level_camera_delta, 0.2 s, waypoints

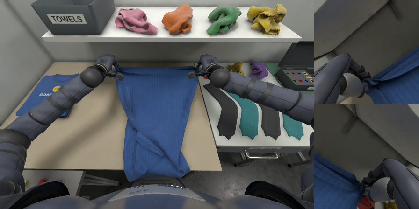R 224 413 537, 1 83 56, 2 -56 83, 0, tips 15 39 124, 21 50 126, 3 45 125, -13 47 121, -28 49 110. L -221 415 541, 3 82 57, -6 57 -82, 0, tips 15 -41 124, 21 -51 126, 2 -48 126, -12 -47 122, -28 -88 109. Base. Head 0 54. Camera 596, 0 81 58, 100 0 0

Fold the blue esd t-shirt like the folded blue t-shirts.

R500522528500505499500t505535482i497480491m503491495l500500500 L500522527500504500500t505467482i498520491m503511494r500499500l500501500 B500500500
